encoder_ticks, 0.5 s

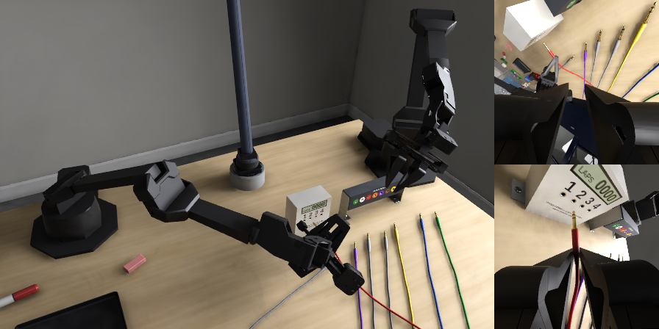R joints 49 65 31 55 85 23, 324 93 54, -60 55 -58, -8 68 73, 7. L joints 26 -25 138 45 38 -25, 306 253 160, 31 -63 -71, 45 76 -47, 20. Camera 926 -271 761, -78 23 -59, 28 96 0
2610,2782,2406,2674,3019,2309,7,2340,1768,3621,2561,2480,1759,20

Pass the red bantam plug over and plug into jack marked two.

2616,2805,2362,2679,3043,2321,0,2340,1768,3620,2560,2480,1759,20
